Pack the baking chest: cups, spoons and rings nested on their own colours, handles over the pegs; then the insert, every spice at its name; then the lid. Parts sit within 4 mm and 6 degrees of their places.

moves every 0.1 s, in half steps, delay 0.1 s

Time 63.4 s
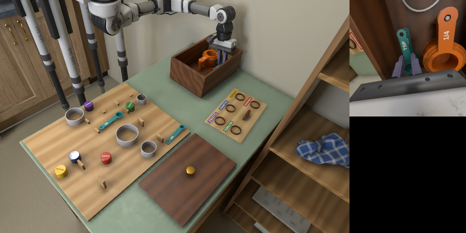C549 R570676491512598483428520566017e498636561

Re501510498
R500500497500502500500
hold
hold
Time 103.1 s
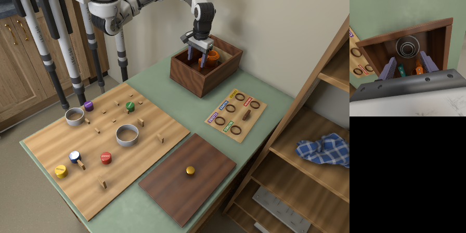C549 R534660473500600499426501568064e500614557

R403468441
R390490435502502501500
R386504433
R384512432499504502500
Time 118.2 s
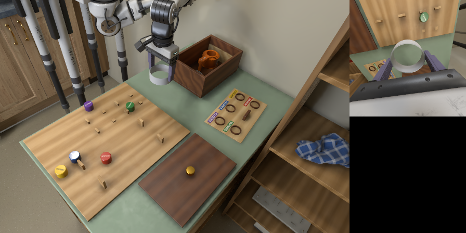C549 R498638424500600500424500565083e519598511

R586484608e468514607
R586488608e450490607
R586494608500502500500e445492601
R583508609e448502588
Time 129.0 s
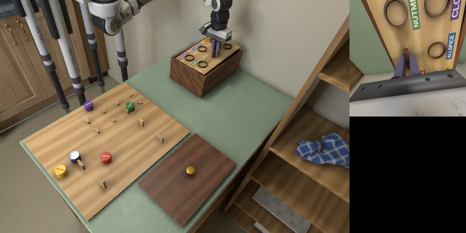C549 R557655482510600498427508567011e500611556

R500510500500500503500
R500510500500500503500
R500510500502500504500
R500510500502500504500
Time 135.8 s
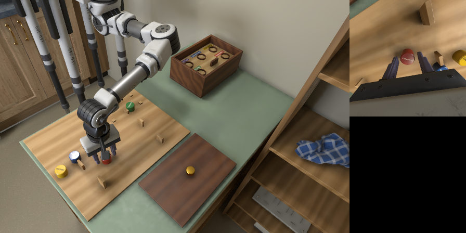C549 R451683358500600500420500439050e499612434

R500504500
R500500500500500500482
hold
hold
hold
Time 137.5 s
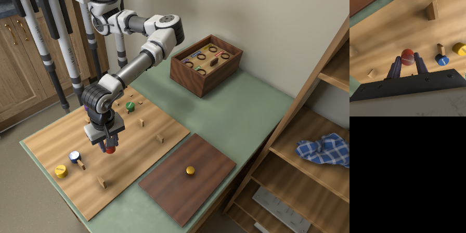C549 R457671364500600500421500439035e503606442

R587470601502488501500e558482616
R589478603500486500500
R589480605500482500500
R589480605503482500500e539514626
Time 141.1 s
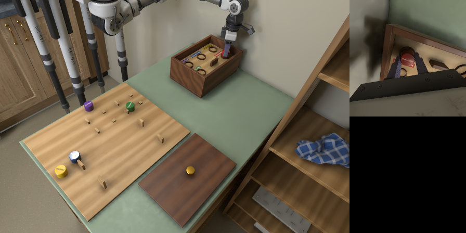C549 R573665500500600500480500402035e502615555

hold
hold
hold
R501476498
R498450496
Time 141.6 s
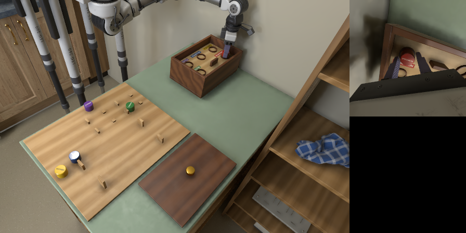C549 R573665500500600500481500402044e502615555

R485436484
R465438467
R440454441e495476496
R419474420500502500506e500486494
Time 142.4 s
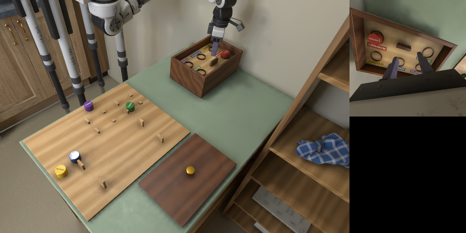C549 R554650480501600500479500402050e502606552

R403512404499510502500
R405514405500512503500
R405514405499512502500
R404514407500512500500
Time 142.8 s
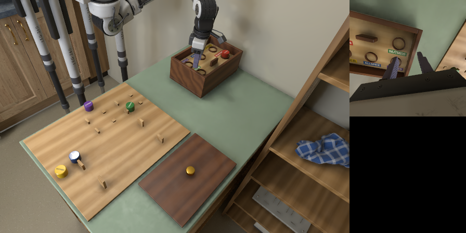C549 R531653458500600500471500404050e507603544

R404512407500510500500
R406512406499510502500e537490411
R406512406499512502500
R406512406499512502500e537510392
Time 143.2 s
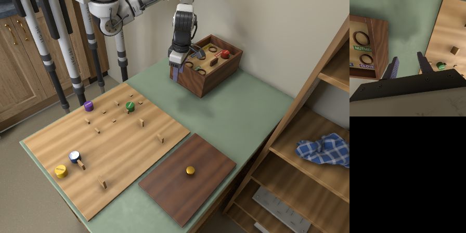C549 R511656438500600501463501407050e514600528

R404512407499512502500e534522381
R405512405500512500500e525516376
R406512406500512500500
R406512406500512500500
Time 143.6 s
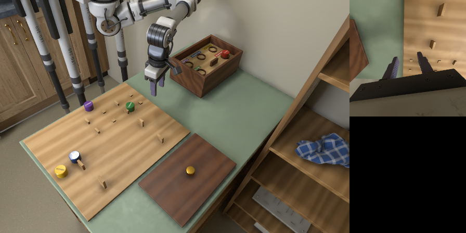C549 R491658418500600501455501411050e521602503

R406512406499510502500
R406512406497510500500
R406512406497512500500
R406512406498512499500
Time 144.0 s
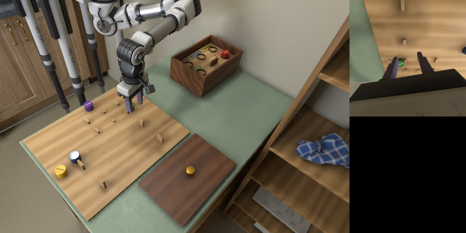C549 R474661400500600501449500414050e518600475

R406512406500512500500e447510378
R406512406499512502500e440518383
R408512405499510502500e432520389
R408512405498508499500e423518397
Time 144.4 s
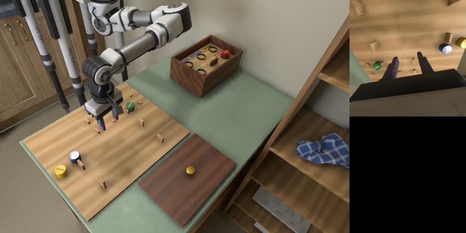C549 R451663378500600501441500420050e507602449

R408512405498506499500
R408514405497506500500
R411516407
R419522417
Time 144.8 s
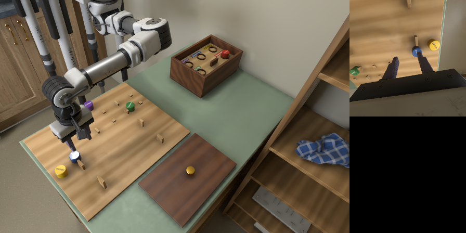C549 R431666358500600501437501423050e488606427

R442530439
R468534464
R490522484
R500508494
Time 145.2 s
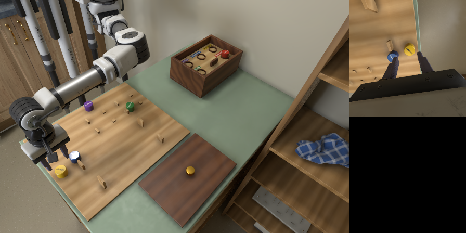C549 R418672345500600500436500423050e473611416

R501500498
hold
R501504498
R500524500
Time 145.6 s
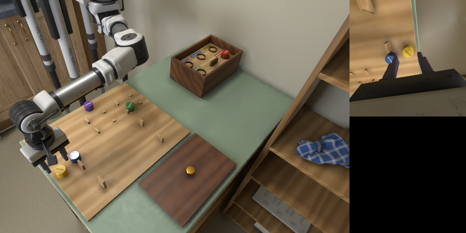C549 R417673344500600500436500423050e473612416

R500544500
R500548500
R500540500500502500500
R499528502
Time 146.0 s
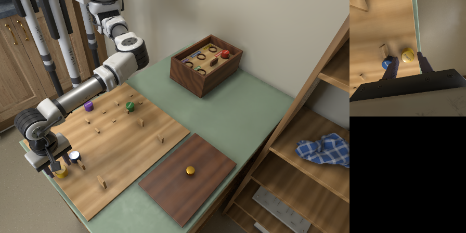C549 R417680344500600500436500423050e473615415

R499518502
hold
R500502500
R500500500500500500482
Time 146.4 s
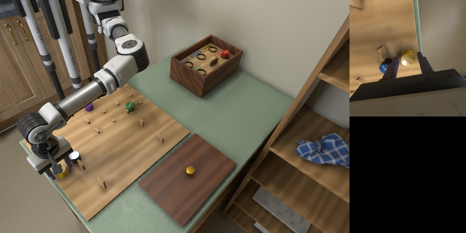C549 R417684344500600500436500423050e473617415

hold
hold
hold
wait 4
R502476501
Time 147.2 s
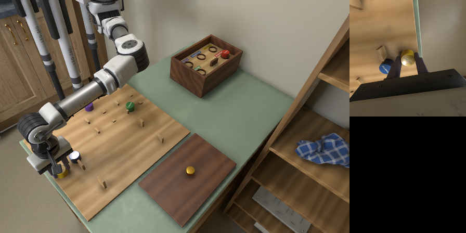C549 R417684344500600500436500423035e473617415

R508450507
R526432528
R545432552500498500500
R564442576502496501500
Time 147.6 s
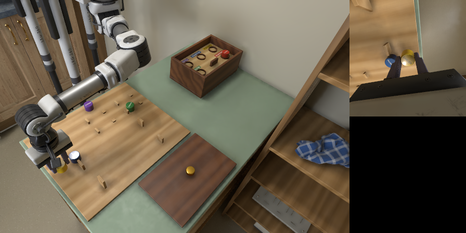C549 R418678345500600500436500424035e476612417

R578456591502492501500
R584472599503490500500
R586480603503486500500
R586484603502484501500e583480603
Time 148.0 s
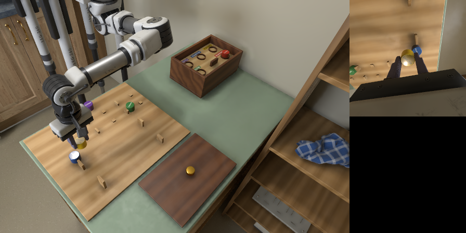C549 R435666364500600499439499420035e494604433

R587484601502480501500e576486608
R584484601503478500500e573510608
R584484601501478498500e568520614
R587484601500478500500e556512625
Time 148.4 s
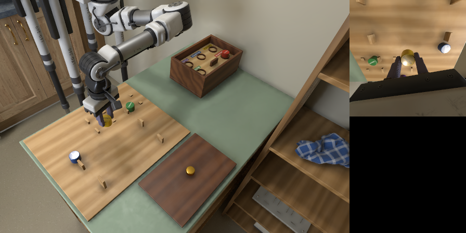C549 R452662385500600499451499413035e511601455

R587484601502478501500e544500633
R586484600503478500500e531500632
R586484600503478500500
R587484601500478500500
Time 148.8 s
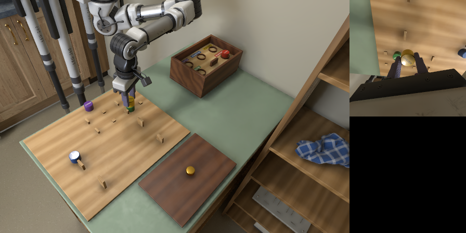C549 R470659407500600499465499406035e520603483

R587484601500476500500
R586484600502476501500e488514640
R585484600502478501500e472506634
R586484600501478498500e460500632
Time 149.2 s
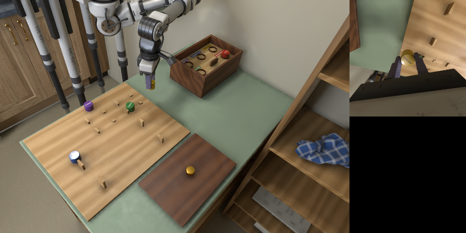C549 R486656426500600499479499402035e520604513

R586484600501478498500
R586484600500478500500
R587484598500478500500
R587484598501478498500
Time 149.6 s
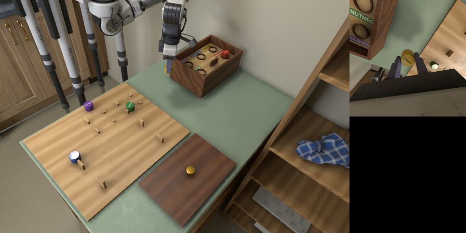C549 R507652450500600499497499400035e511606540

R587484598501478498500
R586484600501478498500e445502564
R586484600500478500500e447492552
R586484600503480500500e445470542
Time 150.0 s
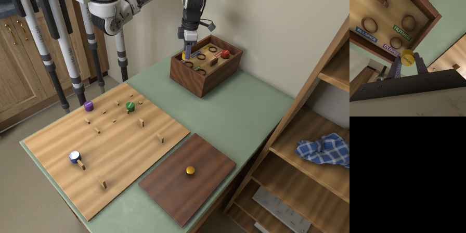C549 R525649471500600499514499401035e499608556

R587486598501484498500e454474532
R587490598501486498500
R587496598500490500500
R584512596501494498500
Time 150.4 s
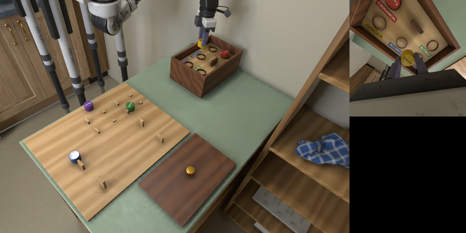C549 R543646492500600499526500403035e490605564

R576530589501496498500
R556550564
R534564537
R515560513
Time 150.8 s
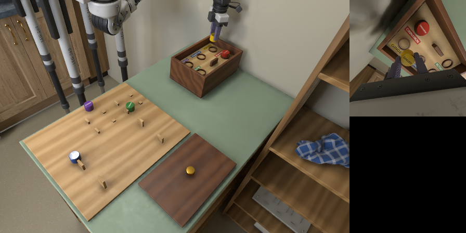C549 R558651511499600499530500405035e489610566

R504544501
R500522497
R498508499
hold
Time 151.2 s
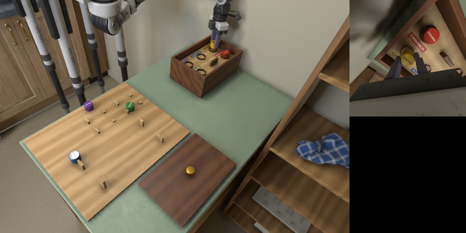C549 R560661512500600500530500404035e489614567

hold
R500510500
R500520503500502500500
R500522503
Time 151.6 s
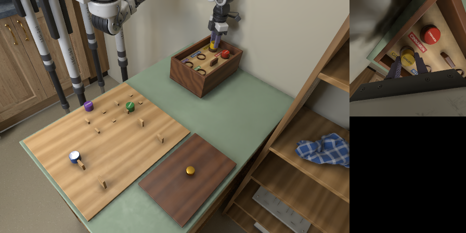C549 R560662512500600500529500404035e489615567

R500516500500502500510
R500510500
R500504500
R500500500
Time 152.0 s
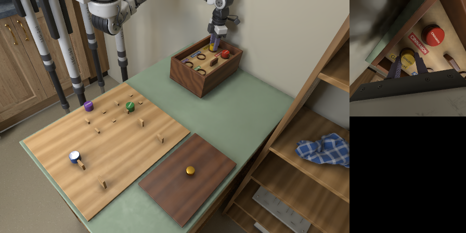C549 R560666513500600500528500404035e489617568

hold
hold
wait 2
R500476500
R497450497
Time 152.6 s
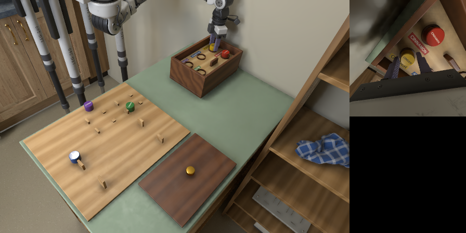C549 R560665513500600500528500404045e489617568

R484436481
R469438463
R446454437500502500500e501478493
R424474416500504500505
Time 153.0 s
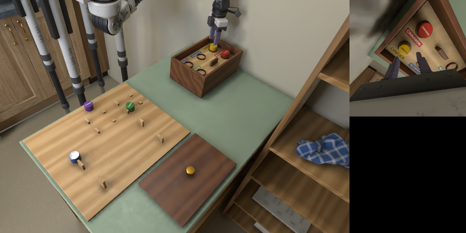C549 R557655510500600500528500404045e488610567

R413492404499506502500
R412504400499508502500
R410512399499510502500
R410514399500512500500
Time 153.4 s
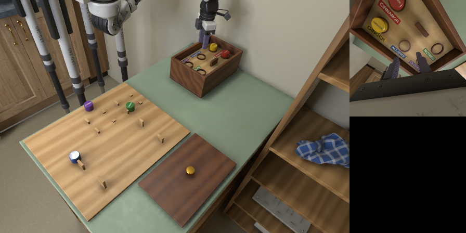C549 R540651490500600500524500403045e490607564

R410514399499514502500
R410512399499514502500
R412512400499516502500e553486435
R412514400499516502500e557486422
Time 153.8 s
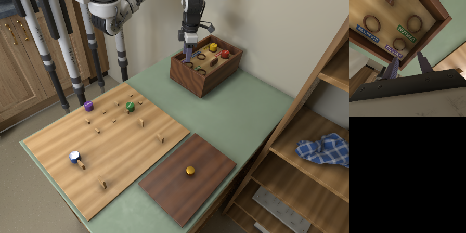C549 R521654468501600500515500401050e498603556

R413514399499514502500e556482411
R412514400499514502500e553478398
R412512400500516500500e562504385
R412512400500516500500e561516373
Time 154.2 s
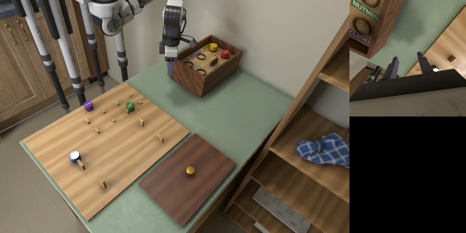C549 R502656447500600500504500400050e510599537

R413514399499516502500e545504365
R414514400499514502500e527486362
R413512402499514502500e518500357
R412512400499516502500e513524350
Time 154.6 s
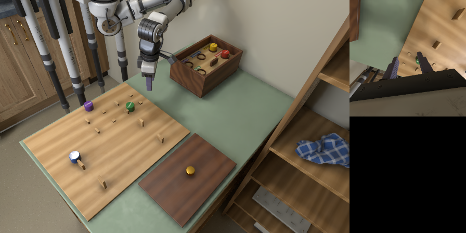C549 R484659426500600500493500400050e519599509

R413514399500516500500e500522350
R413514399498514499500e481506354
R413512402498514499500e466500362
R414512400499516502500e458504371
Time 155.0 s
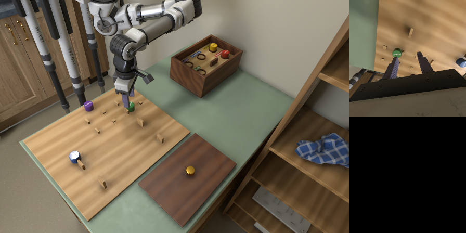C549 R465662404500600501482501402050e519602477

R413512399499514502500e448506376
R413514399497512500500e437510380
R413514399498510499500e429514386
R416514399498508499500
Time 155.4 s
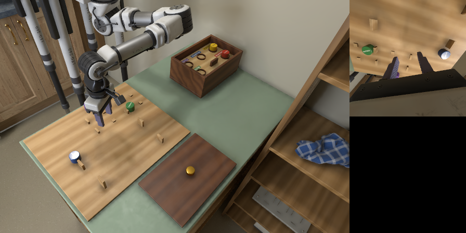C549 R446665383500600500472500404050e508603449

R418516403
R427522410497502500500
R448530434
R470532461
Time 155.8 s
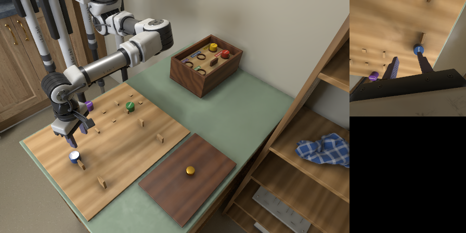C549 R429668363500600501468501405050e491607429

R489522482
hold
hold
hold
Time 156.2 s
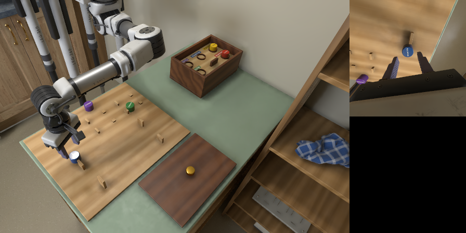C549 R424673358500600500468500405050e486610424

hold
R501522498
R501544498
R501550498
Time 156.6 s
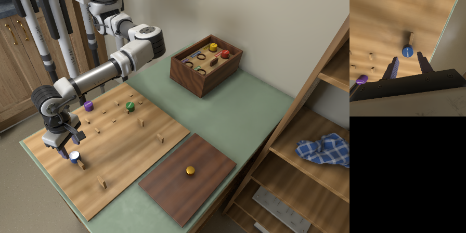C549 R425674358500600500468500405050e486610424

R501540498
R500528500
R502518501
hold
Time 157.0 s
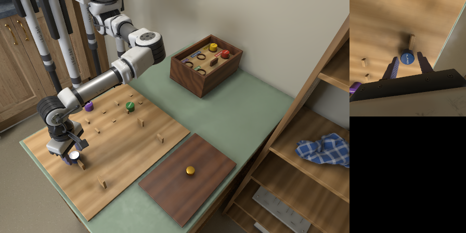C549 R425683358500600500468500405050e486615423

R500502500
R500500500502502501482
hold
R500500500500500500500
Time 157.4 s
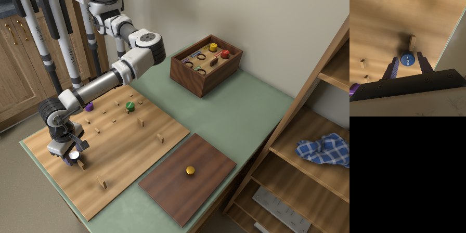C549 R425684358500600500468500405050e487615423

hold
hold
hold
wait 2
R503478503
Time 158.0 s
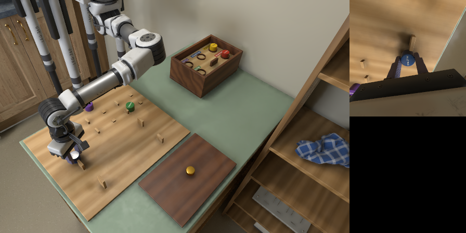C549 R425684358500600500468500405035e487615423

R509458511
R531448535
R553450561
R571460583
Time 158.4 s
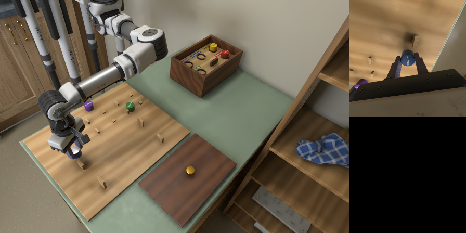C549 R428677361500600500468500405035e490611427

R581468596e584482593
R585474600e582486605
R588476600
R587476601
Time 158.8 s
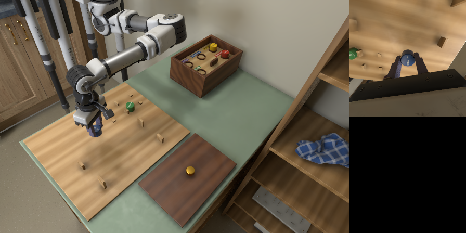C549 R444670380500600499468499405035e506606446

R587476601
R587476601502496501500
R587476601502492501500e537500638
R587476601503480500500e526502641
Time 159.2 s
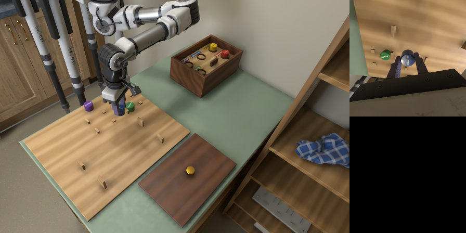C549 R460665398500600499468499405035e518603472

R588476600503470500500
R587476598500458500500
R588476600500452500500
R587476601503448500500e474500644
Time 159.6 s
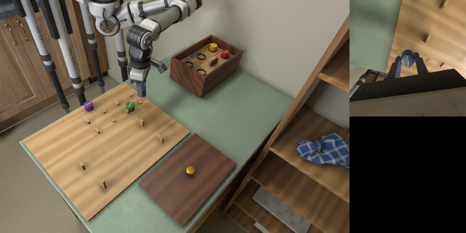C549 R481660422500600499488499401035e521603503

R586476600503448500500
R587476598500448500500
R588476600500446500500
R587476598503446500500e443504604
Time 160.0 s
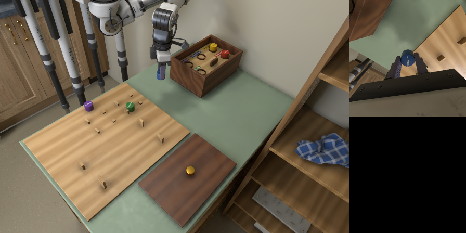C549 R499655443500600499526499403035e513603533

R587476598503448500500
R588476597501448498500
R587476598501450498500
R587480598501454498500
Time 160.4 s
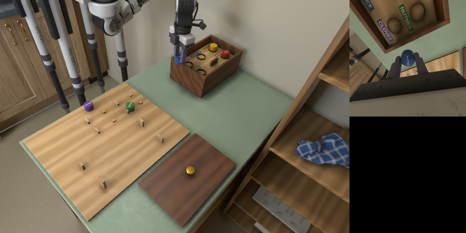C549 R515650462500600500557500418035e500603553

R587488598500460500500e458508543
R587504596500470500500e469520536
R579522589501482498500e478526529
R557546565501492498500e487532521
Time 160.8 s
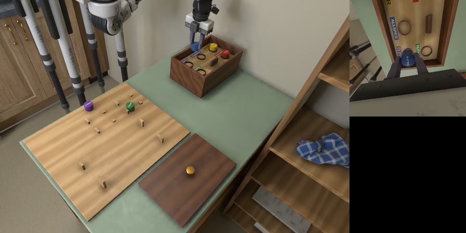C549 R535647486500600499581500442035e491605563

R534562537e495536515
R517558514
R505544504
R498524499
